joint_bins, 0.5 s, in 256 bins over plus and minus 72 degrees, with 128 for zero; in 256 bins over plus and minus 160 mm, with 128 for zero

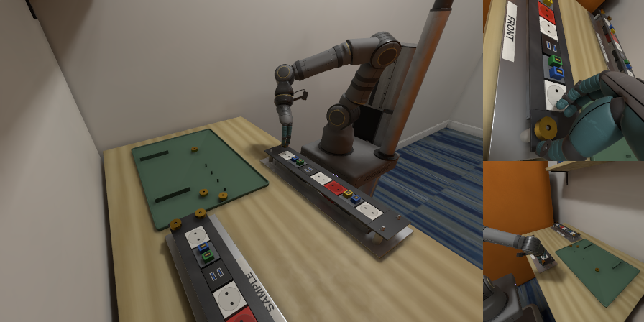R joints -103 23 -128 125 58 73 -99, 378 21 80, -1 0 -100, 61 79 0, 42, tips 13 12 105, 18 67 105, 4 67 105. Torso joints 412. Base. Camera 854 552 453, -40 -73 -55, -86 50 -3

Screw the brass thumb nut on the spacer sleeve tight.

129 126 131 131 129 124 126 134 128 128 128 128 128 128 128 128 128 128 128 128 128
